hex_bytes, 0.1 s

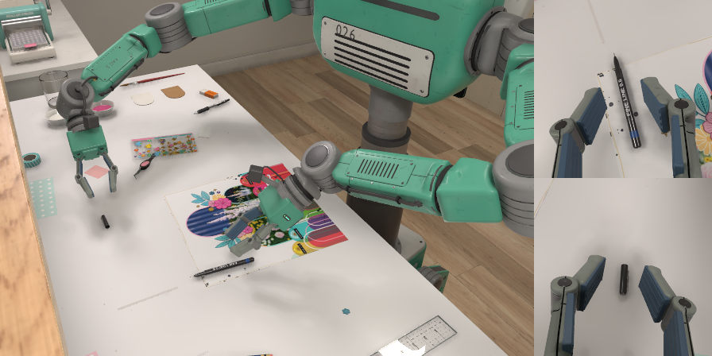R -346 610 809, 35 57 -74, -91 2 -41, 34. L -58 618 660, -76 61 -22, -28 0 96, 34. Base. Camera 682, 0 58 81, 100 0 0

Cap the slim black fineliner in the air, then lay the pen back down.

7D681584580D8007E4B587E980582883780C7DAB47800800800
